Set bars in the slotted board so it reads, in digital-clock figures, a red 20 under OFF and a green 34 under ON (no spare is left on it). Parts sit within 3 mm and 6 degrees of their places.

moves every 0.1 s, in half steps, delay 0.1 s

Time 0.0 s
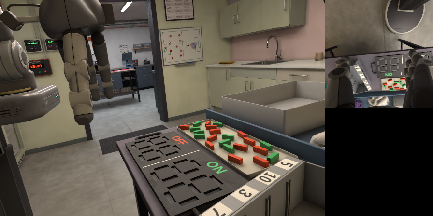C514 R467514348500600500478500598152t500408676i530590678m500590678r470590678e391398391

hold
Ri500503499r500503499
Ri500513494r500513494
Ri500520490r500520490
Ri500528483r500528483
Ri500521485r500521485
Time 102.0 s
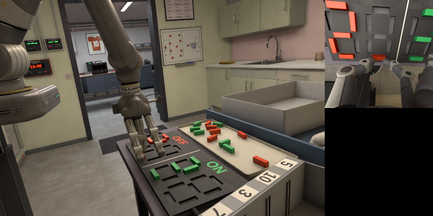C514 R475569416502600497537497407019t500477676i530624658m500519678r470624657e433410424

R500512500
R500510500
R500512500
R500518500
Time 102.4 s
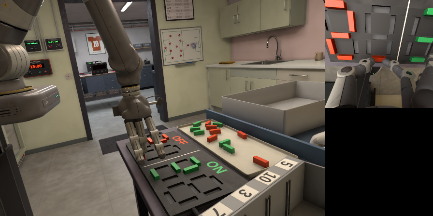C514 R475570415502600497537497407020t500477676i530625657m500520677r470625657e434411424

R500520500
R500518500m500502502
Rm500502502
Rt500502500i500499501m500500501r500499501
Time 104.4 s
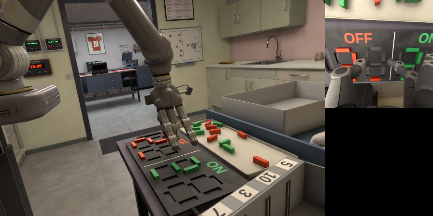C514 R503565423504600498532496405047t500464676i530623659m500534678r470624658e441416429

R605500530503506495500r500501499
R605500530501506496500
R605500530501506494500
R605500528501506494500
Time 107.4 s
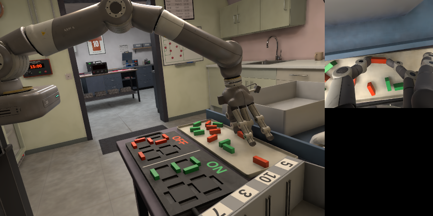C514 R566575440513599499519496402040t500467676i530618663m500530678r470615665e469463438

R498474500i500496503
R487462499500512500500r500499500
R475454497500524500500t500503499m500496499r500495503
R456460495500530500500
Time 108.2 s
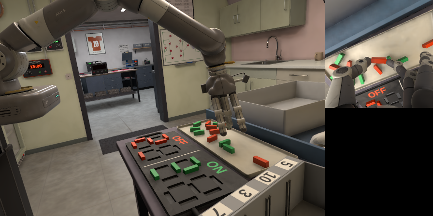C514 R551564439513599495485497401040t500467675i530614666m500531678r470610668e460444444

R429500493500536502500e466460524
R428500491500536502500e467464526
R429500493498536502500e468466523
R431500493498536500500e468470523
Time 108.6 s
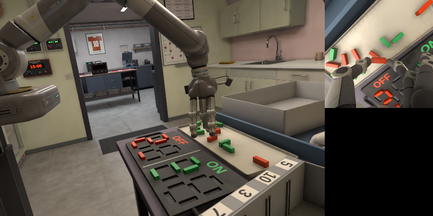C514 R535564437510599492458497409040t500467675i530614666m500531678r470610668e452434448

R431500493500536500500
R429500493500536502500
R428500491498536502500
R431500493498536502500
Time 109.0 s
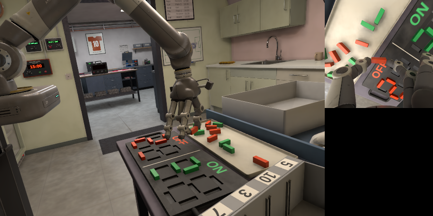C514 R519564435508599490434497425040t500467675i530614666m500531678r470610668e445427453

R431500493500536502500
R429502493500536500500
R431506493498536500500
R439510493498534502500
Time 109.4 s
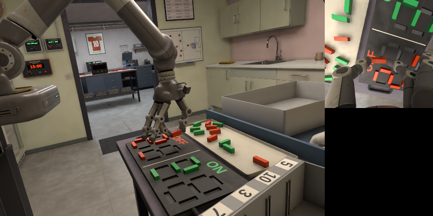C514 R503564434505599488416498446040t500467675i530614666m500531678r470610668e438422457

R452518494500528502500
R471522496500518500500
R485520497498508502500
R496514499
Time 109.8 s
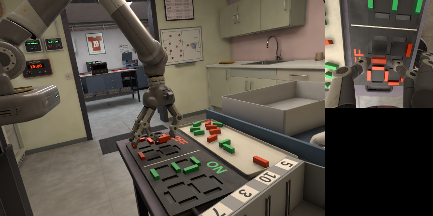C514 R494568433502599488407497462040t500467675i530614666m500531678r470610668e435421460

R500506500
R500502500
hold
hold
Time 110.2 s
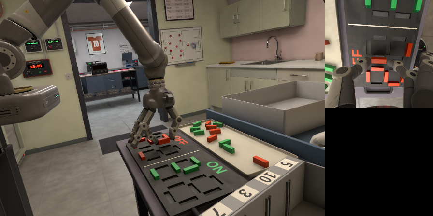C514 R494570433501599487407496463040t500467675i530614666m500531678r470610668e436422461

hold
hold
R502510500500502498500
R502518502
R500516502
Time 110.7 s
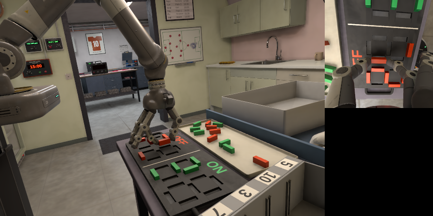C514 R494571433502599487407497463040t500467675i530614666m500531678r470610668e437423461

R500510500t500502500m500497500
R500508500t500501500m500499500
R500506500t500499500m500501500
Rt500498500m500502500
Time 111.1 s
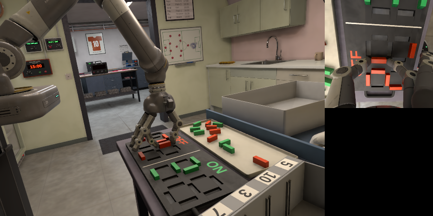C514 R494573433502599487407497463041t500467676i530614666m500531678r470610668e438425461

R500500500t500496500m500502500
R500494500t500497500
R500488500502500502500t500504500i500511491m500496500r500515489
R501478496511500506500t500511500m500488500
R503474493518500508500t500511500m500488500
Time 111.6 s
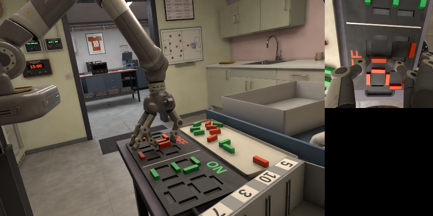C514 R494572433501599488407497463044t500465675i530616665m500533678r470613666e438424461

R503482493513500505500t500501500m500497499
Rt500503500i500498502m500496499r500498502
Rt500499500i500501499m500499500r500501499
Rt500503499i500499501m500495499r500499501
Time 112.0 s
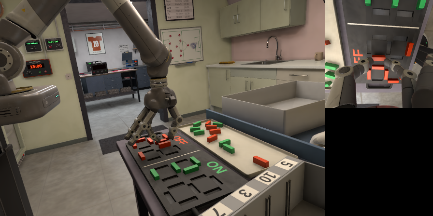C514 R494568432498600496407497463028t500473676i530624658m500523677r470624658e439421453

Ri500497502r500497503
Ri500495504r500496504
Ri500495504r500496504
Rt500498501i500504496m500502501r500504496
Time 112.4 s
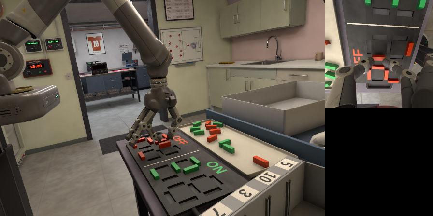C514 R494569432498600496407497463021t500475675i530620661m500519677r470621660e439421453

Rt500501500i500502499m500499500r500503497
Rt500501500i500497502r500499501
R500502500502500502500t500504499i500493506m500494498r500493506
R500508500504500501500t500499501i500504496m500502501r500503497
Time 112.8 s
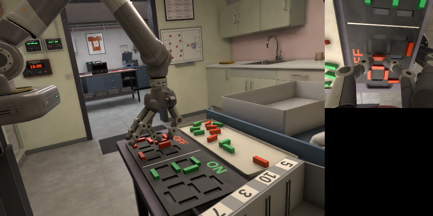C514 R494569432498600496407497463021t500475675i530621660m500519677r470622659e439421453

R502512498t500502500i500505496m500497500r500504496
R500512498t500500501i500507494m500504502r500506494
R500510500t500501500i500502498m500499500r500502498
R500514500t500505499i500495504m500494498r500496504
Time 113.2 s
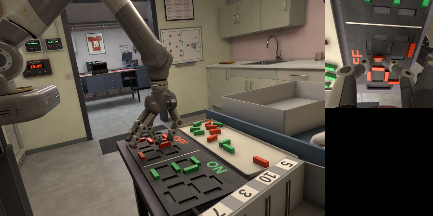C514 R494570432497600498407497463018t500476675i530623658m500517677r470623658e441422452

R500518500t500506498i500493506m500492497r500493506
R498518500500500502500t500505499i500492506m500493498r500492506
R498516500t500503499i500492506m500498500r500492506
Ri500492506m500501502r500492506
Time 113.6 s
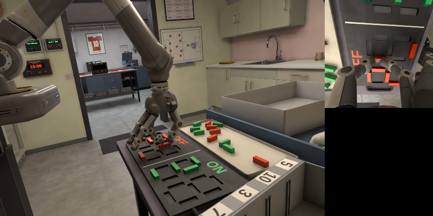C514 R495572432497600498407497463010t500478675i530617663m500511674r470617663e442423452

R496508501t500501500i500495503m500503502r500495504
R496498501t500495501i500503498m500510504r500503498e498494492
R496492501t500489501i500512491m500519504r500511491e496492491
R498492498t500487501i500513490m500521503r500512490e495494497
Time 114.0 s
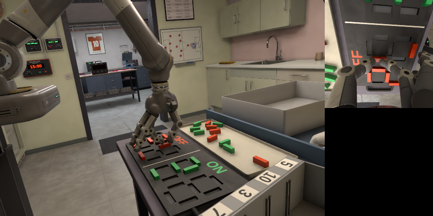C514 R495572432497600498407497463011t500478675i530611667m500512675r470611668e442423451

Rt500490501i500509492m500517502r500509492e498498500
Rm500507501r500505496
Ri500502498
R500494500
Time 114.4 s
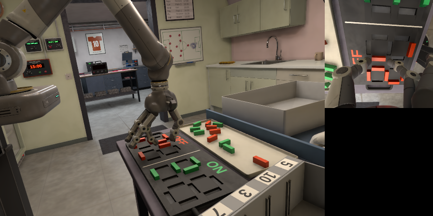C514 R494571432497600498407496463044t500466676i530624657m500533678r470624657e441422450

R502482502
R519474504500498500500t500498500m500501500
R551478509500492500500
R583486514500488500500
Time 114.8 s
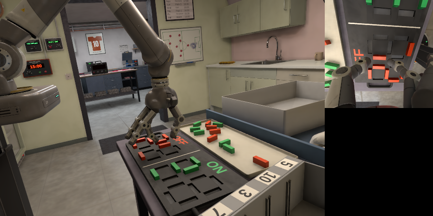C514 R496567433497600499407496462045t500465676i530625657m500533678r470625657e440421451

R600494517500486500500
R606498518500484500500
R606502518502484500500
R604504516502486498500
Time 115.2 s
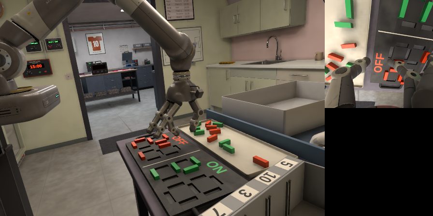C514 R517565436496600498412496453047t500464676i530625657m500534678r470625657e448430452

R593508514500486498500
R572512513500488498500
R543518509502494498500
R519518502
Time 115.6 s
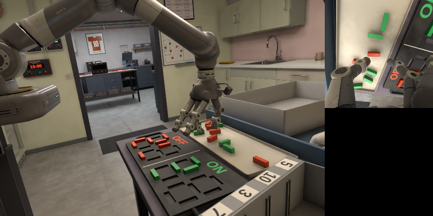C514 R537567439496600497418495444047t500464676i530625657m500534678r470625657e458444451

R506510499
R500504500
hold
hold
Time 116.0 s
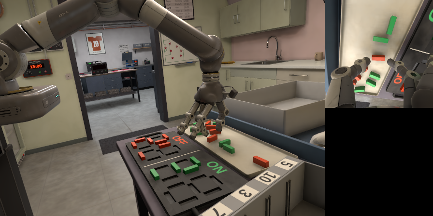C514 R539570440497600498418496443047t500464676i530625657m500534678r470625657e459447451

R500500500
hold
R500510500
R498526502
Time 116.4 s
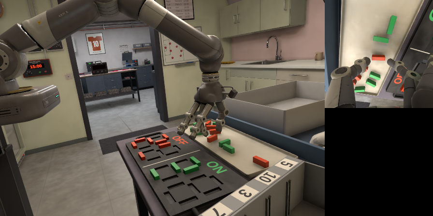C514 R539570440497600498418497443047t500464676i530625657m500534678r470625657e459447451

R499532504
R498522502
R498510500t500505500m500494500
R500500498
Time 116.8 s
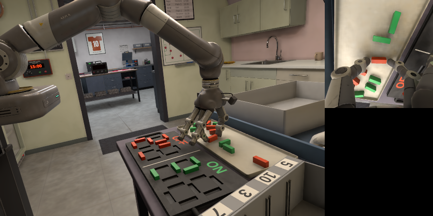C514 R539575440497600498418496443047t500464676i530625657m500534678r470625657e461450451

Rt500505500m500494500
Rt500501500m500497499
Rt500503499i500497503m500493498r500495504
Ri500494505r500493506
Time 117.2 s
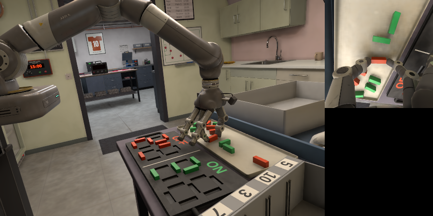C514 R539575440497600498418497443041t500467676i530625657m500531679r470624657e461450451

Rt500505499i500493506m500493498r500493506
R500494500i500492506r500492506
R500484500i500492506r500492506
R493470497t500504499i500493505m500494499
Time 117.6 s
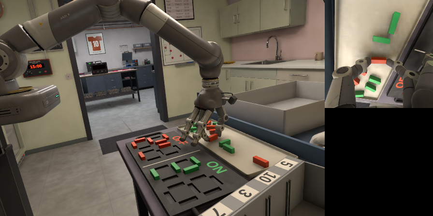C514 R539574440497600498418497443040t500467676i530616664m500530678r470615665e461449451

R479454488500504500500i500494504r500495503
R458450477500510500500i500496503
R434464461500512500500
R420482452500512502500e463436482
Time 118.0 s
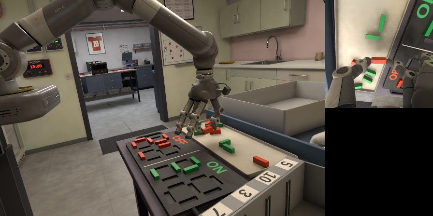C514 R533565436498600498415497447040t500467676i530610668m500530678r470609669e456441451

R415494449500512502500r500501500e467444479
R415498447498514502500i500501499e467452481
R413502448498514502500e469458480
R420508454500512500500e476466483
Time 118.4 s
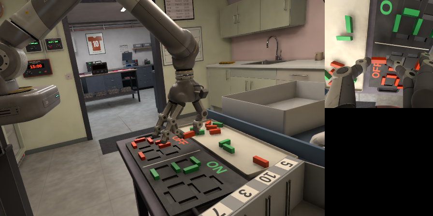C514 R514564425497600499410497456040t500467676i530609669m500530678r470610668e448428447

R434516461500510502500r500501499e486480485
R455520471498508502500
R478522484
R493518495
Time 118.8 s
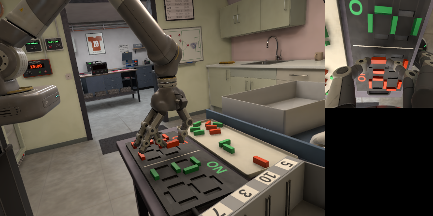C514 R501568417497600499407497462040t500467676i530610668m500530678r470611668e444422443

R498510500
hold
hold
R500502500
hold
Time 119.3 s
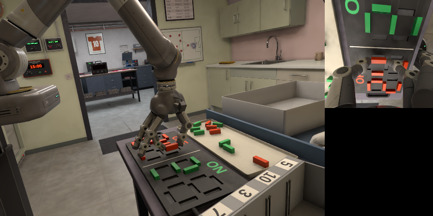C514 R500569417497600498407496462040t500467676i530610668m500530678r470611668e445424443

hold
hold
R500508500500502500500
R500516502
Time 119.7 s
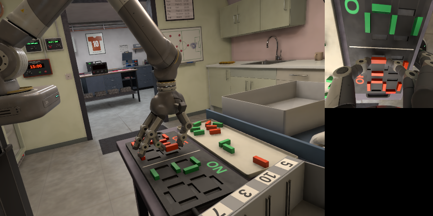C514 R500570417497600498407496462040t500467676i530610668m500530678r470611668e446424443

R500516502
R500512500t500503499m500496499
R500508498t500501500m500499500
R500506498t500499500m500501500
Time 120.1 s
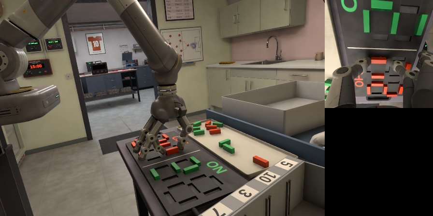C514 R500573417497600498407496463040t500467676i530610668m500530678r470611668e447426443

R500502500t500498500m500502500
R500500500t500496500m500503500
R500494500t500496500m500503500
R500486500t500505500i500515489m500494499r500514489
R500478500t500512500m500487499
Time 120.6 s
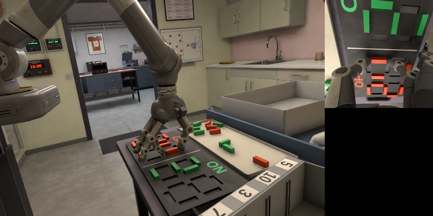C514 R500573417497600498407496463046t500464676i530610668m500534679r470611668e447426443

R500476500t500512500
R500484500t500502499i500502498m500496499r500502498
Rt500503499i500497502m500495499r500495504
Rt500501500i500500499m500499500r500501500
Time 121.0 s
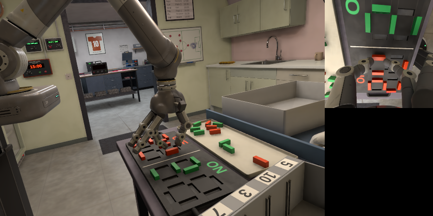C514 R500569417497600498407497463025t500474676i530624658m500522678r470624657e445423443

Rt500504500i500498502m500496500r500498502
Ri500495504r500495504
Ri500502499m500500501r500502498
R500506500t500502500i500502498m500497500r500503498
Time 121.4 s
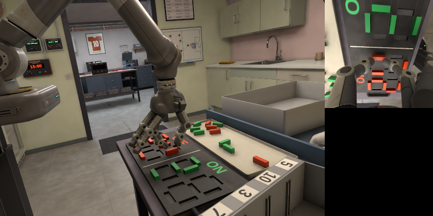C514 R500569417497600498407496463020t500476675i530621660m500519677r470621660e445423443

R500512500t500500501i500504496m500502501r500505496
R500512500i500502498
R500510500i500503497r500501499
R500514500i500503497
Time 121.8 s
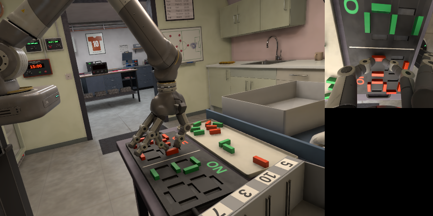C514 R500570417497600498407496463018t500478676i530620661m500519678r470624657e446424443

R500518500i500505496m500503500
R500518500
R500516500i500505496m500503501
R500516500t500498500i500504497m500503502
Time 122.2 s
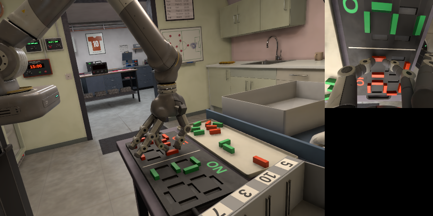C514 R500572417497600498407496463018t500478676i530622660m500520676r470625657e447425443

Rt500492501i500502498m500509503
R498506498t500483501m500517503
R498496498t500481501m500520503
R498494498t500488500m500521503
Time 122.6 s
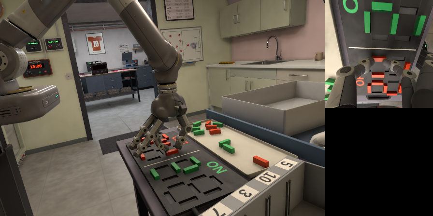C514 R501572417497600498407496463026t500472676i530624658m500522676r470625657e447425443

Rt500498500m500505500
Rm500496499
Rt500503500
Rm500495500
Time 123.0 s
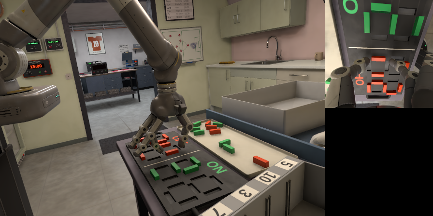C514 R500571417497600498407496463052t500463676i530623659m500537679r470625657e446425443

R500498500m500498500
R500488502
R503478505500498500500t500505500i500502498m500495500
R519476522500488500500t500513500m500487500
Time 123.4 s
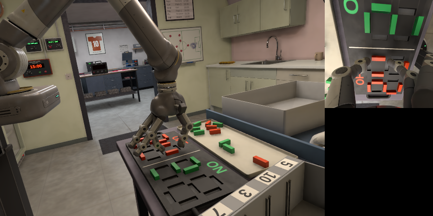C514 R500570417497600498407496463046t500464676i530623659m500533678r470625657e446424443

R538480543500478500500t500513500m500487500
R552490558500470500500t500502499m500497499
R558496567500466500500t500506498i500501499m500492497r500497502
R561500571500466500500t500502499i500502498m500498499r500499500
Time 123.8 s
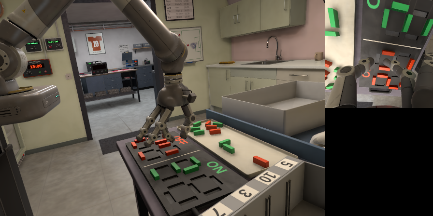C514 R508566426497600498414497449024t500475676i530622659m500522678r470625657e445425447

R561500571500466500500t500506499i500501499m500492499r500498502
R561500571502464500500t500508498i500498502m500490497r500496504
R560500569502464500500t500509498i500494505m500488496r500492506e523532509
R560502569500466498500t500498501i500504496m500503502r500502498e523536509
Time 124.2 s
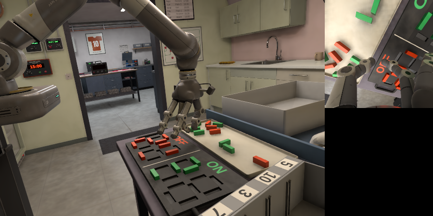C514 R521565442497600497431496428012t500479675i530620661m500515676r470622659e449432452

R560502569500466498500t500500501i500505496m500501502r500503498e523540513
R559500571502464500500t500496502i500505496m500508503r500507495e524546515
R560502569502466500500i500505496
R552508558502470498500i500503497
